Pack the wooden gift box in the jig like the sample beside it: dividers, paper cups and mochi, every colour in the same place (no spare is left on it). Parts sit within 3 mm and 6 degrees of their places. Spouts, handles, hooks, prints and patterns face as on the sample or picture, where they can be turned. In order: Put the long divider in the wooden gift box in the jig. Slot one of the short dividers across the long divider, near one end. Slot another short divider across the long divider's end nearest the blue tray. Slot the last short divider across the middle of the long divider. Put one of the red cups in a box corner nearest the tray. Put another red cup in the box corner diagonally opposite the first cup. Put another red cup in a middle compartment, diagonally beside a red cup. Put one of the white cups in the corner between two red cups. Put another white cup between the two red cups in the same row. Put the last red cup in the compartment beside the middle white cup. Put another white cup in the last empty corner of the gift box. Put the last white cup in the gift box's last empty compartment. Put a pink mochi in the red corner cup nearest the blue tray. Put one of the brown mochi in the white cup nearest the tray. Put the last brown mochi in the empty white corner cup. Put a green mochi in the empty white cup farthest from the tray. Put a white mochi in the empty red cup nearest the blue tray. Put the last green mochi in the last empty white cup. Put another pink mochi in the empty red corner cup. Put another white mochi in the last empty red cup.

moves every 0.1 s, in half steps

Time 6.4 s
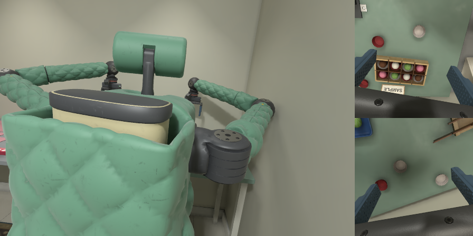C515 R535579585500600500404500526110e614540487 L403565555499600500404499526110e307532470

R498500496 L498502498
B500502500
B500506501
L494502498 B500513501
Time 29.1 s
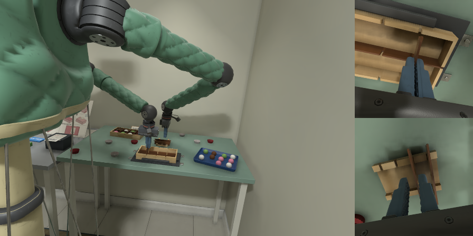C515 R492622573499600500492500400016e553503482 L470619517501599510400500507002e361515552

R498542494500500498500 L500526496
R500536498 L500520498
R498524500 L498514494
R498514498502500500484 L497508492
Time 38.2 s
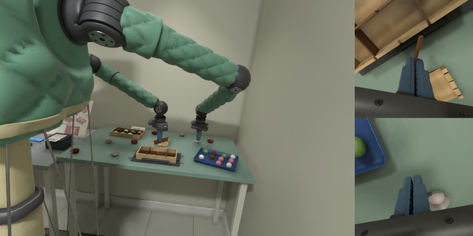C515 R552621572500600499411500546002e564506461 L484616541502600505433498575002e370506552

R572502576502516498500e452526580 L497502456502462496500
R572502578502516498500e443528588 L499502456502462496500
R572502578502516498500e432532595 L497502456500462498500e515514491
R567502571502516498500 L497502458500462498500
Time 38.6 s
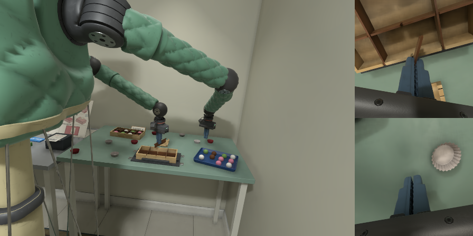C515 R566622586499600499417500555002e556510475 L484617533503600507417498556002e370509551

R557502561502514498500 L498500454502462498500
R539502541500510498500 L498502454502462498500
R521500520500506498500 L500502454502462498500
L497502456502462498500e515520487
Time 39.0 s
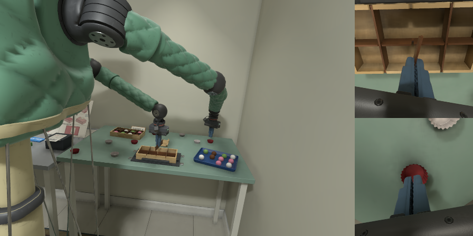C515 R577623598499600499422500563002e546514486 L484617523502600508404499528002e372512549

R500498498 L497500458502466498500e513516489
R498498498 L499500466502472498500e511516489
L498502478502480498500e509516491
L497502490e506508494
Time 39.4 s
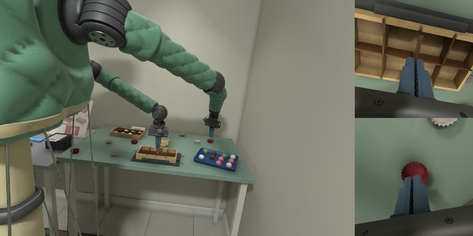C515 R578622598500600500422500563002e546514486 L484617516501599510400500509002e373515548

hold
L498500500500500500500
hold
hold
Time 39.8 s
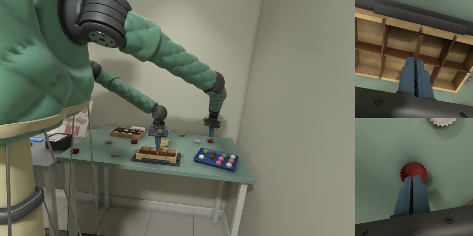C515 R578623599500600500422500563002e546514487 L484617516501599510400500507002e373515548

hold
R498496496
hold
hold
hold
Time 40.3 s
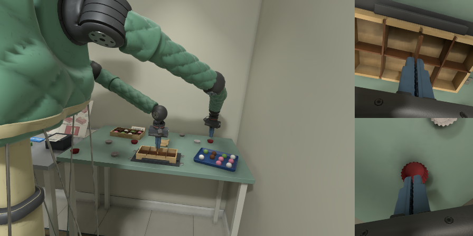C515 R578622598500600500422500563002e546514486 L484617516501599510400500507002e373515548

R498516500 L496510500
R498536502 L496520500
R496544500 L498526500
R498538496 L498522498
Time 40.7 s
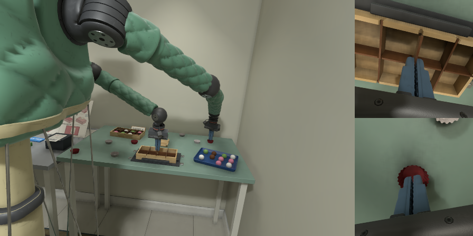C515 R578630599500600500422500563002e541518490 L484621516501599510400500507002e373517547

R496526494 L498514494
R496514494502500498510 L497508488
L497506490494500500500
R496498496 L498506494490500499500
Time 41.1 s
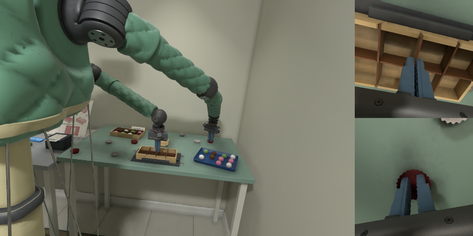C515 R578633599500600500422500563011e539521490 L484623515501600508400500507002e373519546

L498508500486500501500e496512496
L498510500484500501500e498512496
L498518502488500501500
L498524502492500499500
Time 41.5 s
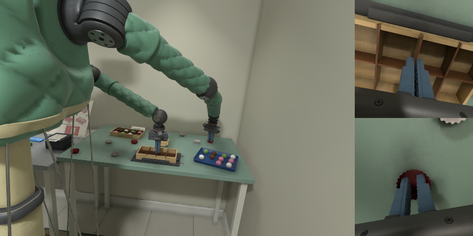C515 R578633599500600500422500563011e539521491 L484625515500600500400500507002e372521546

L498526502494500500500
L498526502494500500500
L498520500496500500500
hold
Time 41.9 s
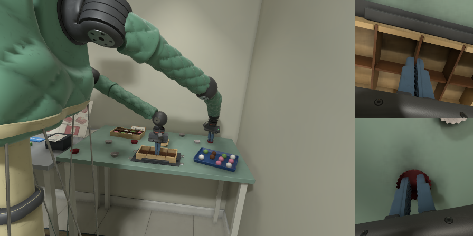C515 R578633599500600500422500563011e539521491 L484628516500600496400500507002e371524545

hold
hold
hold
L496512502498500500514
hold
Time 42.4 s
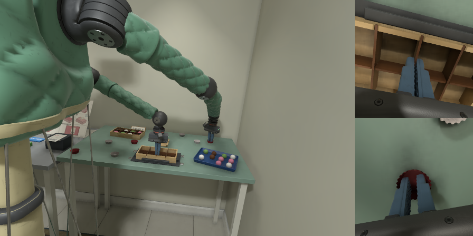C515 R578633599500600500422500563011e538521491 L484628516500600496400500507002e371524545

hold
hold
R496494496 L498496498
R496476496 L498470498
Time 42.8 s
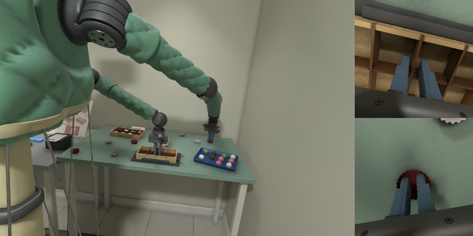C515 R578633599500600500422500563011e539521491 L484629516500600495400500507016e371525545

R494452496 L492448497e499468514
R485430485e529462488 L460446497502502500500
R466426467e549452466 L424462496502506500490
R446450442 L396484496502510500500
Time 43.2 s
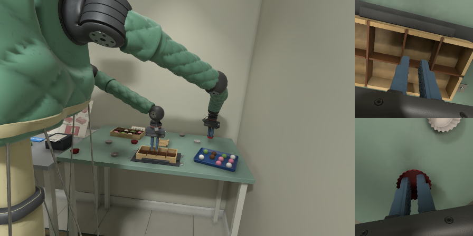C515 R575621596501600501422500563011e550511482 L477619516500600496400500509011e364518550

R428478426 L386498495500510500500
R416500417 L380506497500510500500e408488525
R416504417 L382506497500510500500e412484521
R418506415 L384506497502510500500e414482517
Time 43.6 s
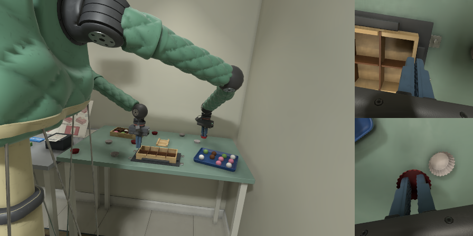C515 R560618581501600501422500563011e562506466 L453619515500600497401501516002e343515556

R418504413 L384506495500510500500e413484513
R418504415 L386504495500510500500e413484509
R418504417 L384506495502510500500e411480507
R418504417 L384506495502510500500e411480503
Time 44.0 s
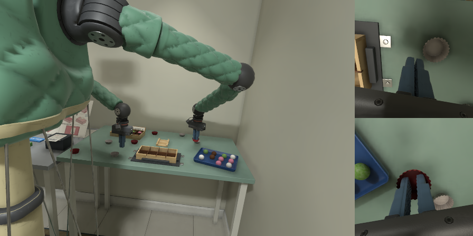C515 R543619563501600501422500563011e568503454 L429620514501600498403501523002e323511558

R420504418 L384506497500510502500e410478501
R418504415 L382506497500510502500e406476497
R418504415 L382506495502510500500e402476492
R418504415 L382506495502512500500e405474489
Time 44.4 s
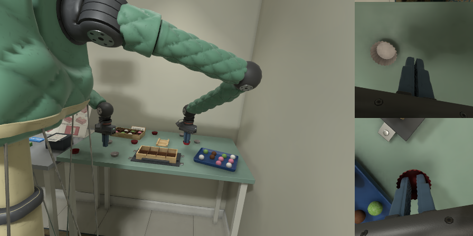C515 R526619546501600501422500563011e571502445 L404621514500600499405501531002e302507557

R420504420 L386506495500510500500e407470487
R422502422 L386504497500510500500e390486471
R428504424 L386506495502510500500e375502456
R442504441 L386506495502510500500e368510444
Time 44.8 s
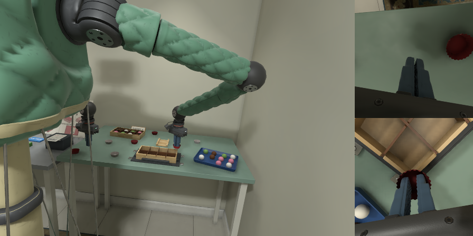C515 R510620530501600501422500563011e573502440 L381621513501600499407501538002e278505550

R463502463 L392506496500510500500e378504440
R481502482 L418506498500508500500e415496455
L448504498
R500502498 L474504498
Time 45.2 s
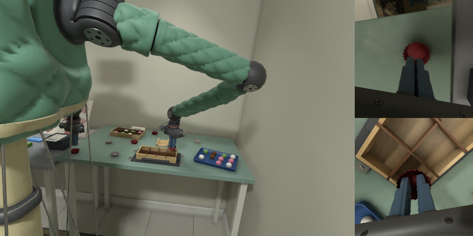C515 R505620525501600501422500563011e573503438 L363622513501600500410501543002e258505540

hold
hold
R498500498
hold
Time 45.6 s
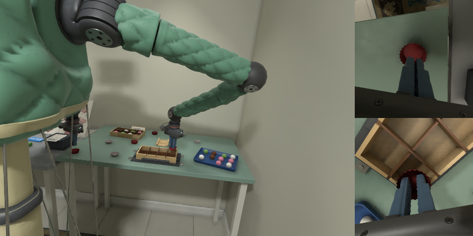C515 R506620525500600500422500563011e573503438 L362622513501600500410501543002e257505540

hold
hold
R496502500
hold
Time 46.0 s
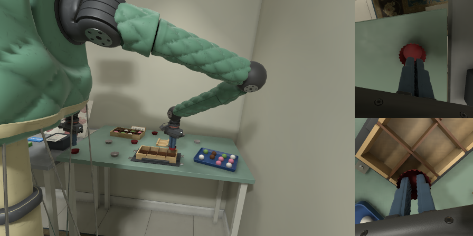C515 R505620525500600500422500563011e573503439 L362622512501600500410501543002e257505540

hold
hold
R498500498
R498510496 L500512500
R500528494498500500500 L502532500502502502500
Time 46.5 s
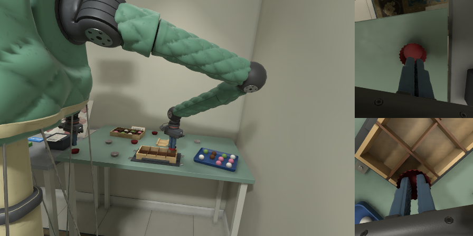C515 R505621525500600501422500563011e573503439 L362623513501600500410501543002e257505540

R500542494 L502546500e507542490
R500542498 L502546498e496550480
R498534500 L498538498e497532486
R498522498 L498524498
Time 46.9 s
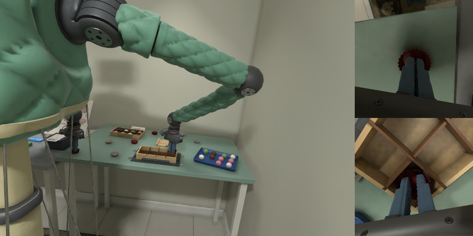C515 R506629525500600499422501563011e571507441 L363631513499600500410499544002e258514537

R498512498 L498514500
hold
hold
R498502498500500500495 L498500498500500500510
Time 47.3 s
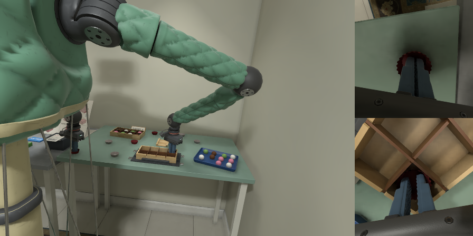C515 R506630524500600499422501563011e571507441 L363633513499600500410499544002e258515537

hold
hold
hold
hold
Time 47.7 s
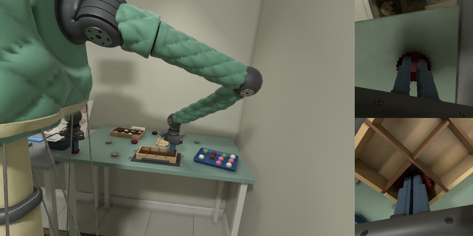C515 R506630524500600499422501563002e571507441 L363633513499600500410499544011e258515537

L498502498
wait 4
R500500500
hold
hold
hold
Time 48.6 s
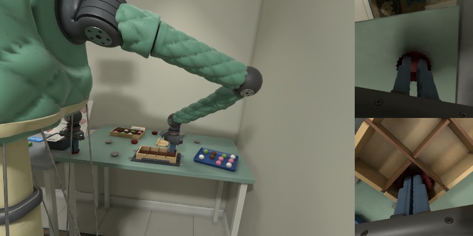C515 R506630525500600499422501563002e571507441 L363633513499600500410499544011e258515537

R498474498 L498482498
R496448504e508474501 L502456498
R483444535e498482528 L518436499
R468464570500500500500e481504561 L540434499
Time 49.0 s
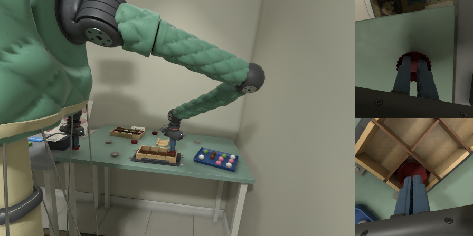C515 R506624526500600500422500563002e572504442 L364627513499600500410499544011e257511538

R456484597e465518588 L572456502e563492541
R455498609e456524597 L596484501e595512548
R455504609500502500500e450526598 L606502500e607522546
R454504607e446526596 L608504498e607524538
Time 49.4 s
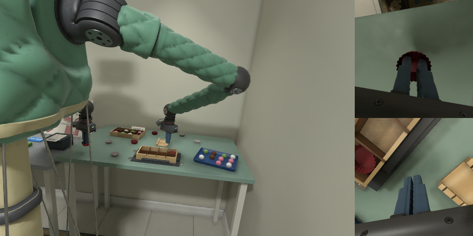C515 R497621549500600499423500563002e564508459 L383619513499600500410499544011e274513546

R452500607e442524598 L609502496e608524532
R452498605e438522596 L605502496e604522526
R452500607e432522595 L607502496e605520522
R451502609502502500500e424522594 L608502498e607518518
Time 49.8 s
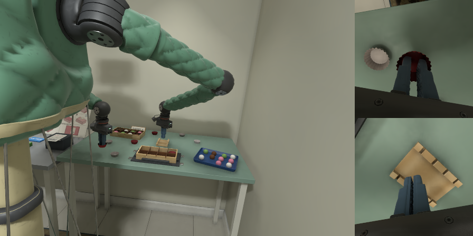C515 R487621572500600499423500564002e552512478 L406620513499600500410499544011e297519552

R456504607 L606504500e603518512
R453502611 L608504498e606518508
R456502607 L604504498e600516504
R453502609500502498500 L606502498e600514500
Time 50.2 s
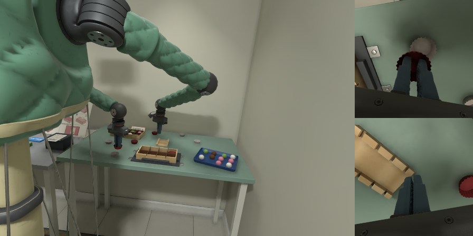C515 R478622595499600499423500564002e537516495 L429620514499600500410499544011e318523553

R454502605 L606502498e601512496
R456502597 L606502498e599512492
R464500575 L604502498e597510489
R476500550 L596502499e589510487
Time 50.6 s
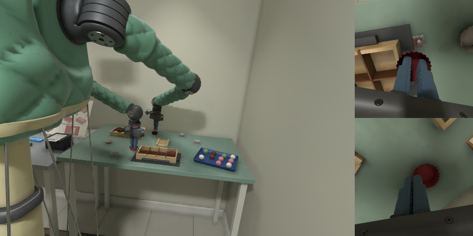C515 R470623614500600499424501565002e519518509 L449621514499600500410499544011e340526552

R490500521 L572500498e563506489
L548500496
L520502500
R496500498502500500500
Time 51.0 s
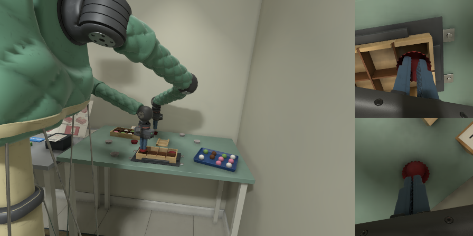C515 R468622618500600499424501565002e516519511 L463621514499600500410499543011e350527550

L496500500
hold
hold
hold
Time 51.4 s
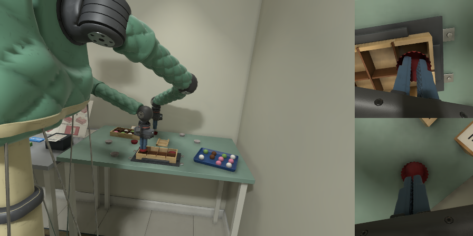C515 R468623618500600500424500565002e516519511 L463621514499600500410499543011e350527550

R500498496
R500498496
hold
hold
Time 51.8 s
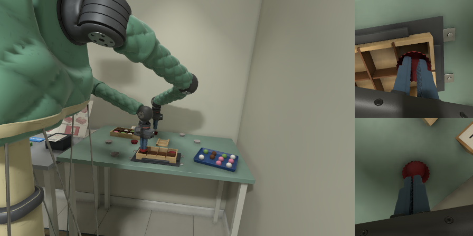C515 R469622618500600500424500565002e517519511 L463621514499600500410499544011e350527550

R496520502 L496518498500500498500
R496540504 L496536498
R496548502 L496544498
R498540500500502498500 L498536500
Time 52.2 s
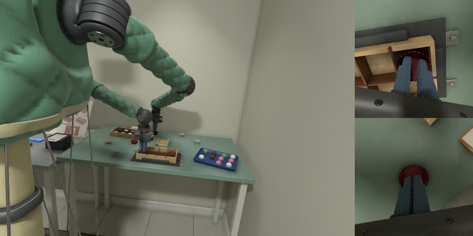C515 R468628619500600500424500565002e513522511 L463625514500600500410500544011e349530548

R500528498 L498526498
R498516498 L498516498e504502498
R498506498 L498506498500500498500
hold
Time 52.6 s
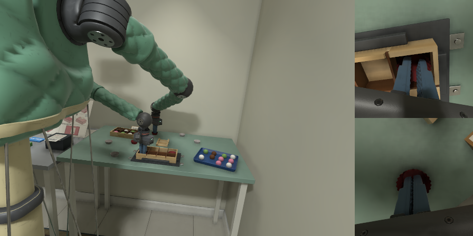C515 R468633619500600500425500566002e511525512 L463630514500600500410500544011e350532547

hold
R496500498500500500511 L498502500500500500495
hold
hold
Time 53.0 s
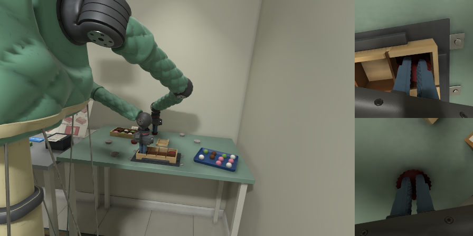C515 R468633619500600500425500566010e511525512 L463630514500600500410500544011e350532547

hold
hold
hold
hold
L498502498500500500505
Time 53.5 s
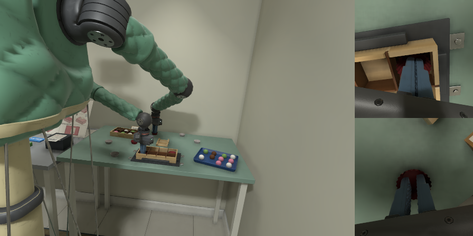C515 R468633619500600500425500566011e511525512 L463630514500600500410500544001e350532547

L498500498
hold
hold
hold
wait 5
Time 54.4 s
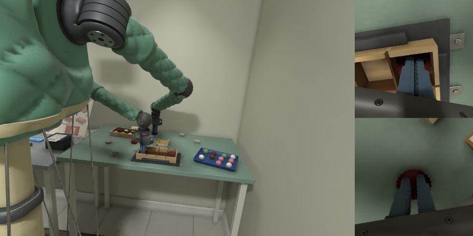C515 R468633619500600500425500566011e511525512 L463630514500600500410500544003e350532547

R496476498 L498472498
R496452494e506476506 L494446502
R500430478 L469446518
R504426454 L439466533e442464526
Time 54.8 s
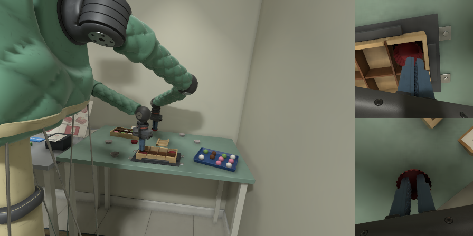C515 R468623616500600500425500566011e516520510 L459621516500600500410500544003e346528550

R506452422 L420484548
R510482400 L414496553
R511502385e566498445 L409506555e411480513
R511504386e560494447 L411506555e415476511
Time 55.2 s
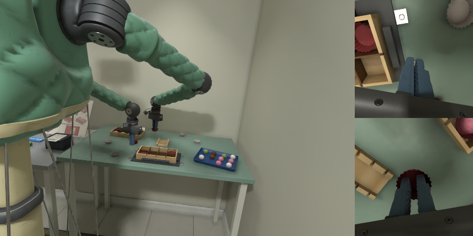C515 R470618596500600500425500566011e533516499 L441620528501600500410501544003e329522554

R511504383e559496442 L407506559e413476507
R509506384e553498442 L409504555e415478503
R509504384e551498442 L409504557e418476500
R511506383e549498440 L407504557e420476498
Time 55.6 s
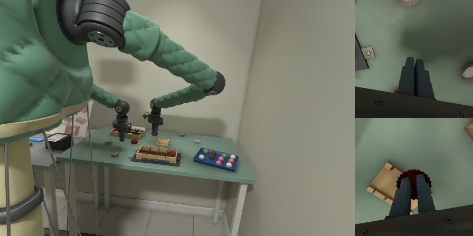C515 R473619572500600500425500566011e547514485 L422621540501600500410501544003e310517555

R511506383e545496439 L409506555e422476496
R511504385e543494439 L409506555e424476492
R511502386e539494439 L414504553e431478491
R511504383e539494437 L418504552e437480489
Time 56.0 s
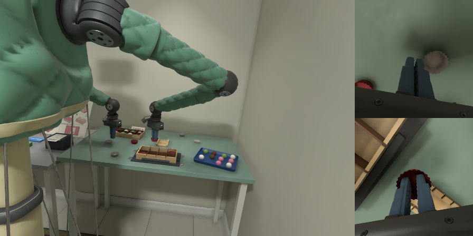C515 R475620551500600500425500566011e557512470 L406622550501600500410501544003e292512553

R509504388e535494439 L439504537e456486493
R508504396e530494444 L460504525e474490496
R506504418e521494458 L481502511
R504504446
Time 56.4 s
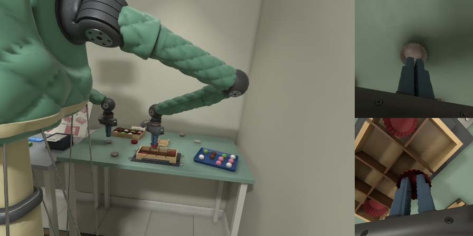C515 R477620529500600500425500566011e564511457 L397622556500600500410500544003e285510551

R502502476
R501502490
hold
hold
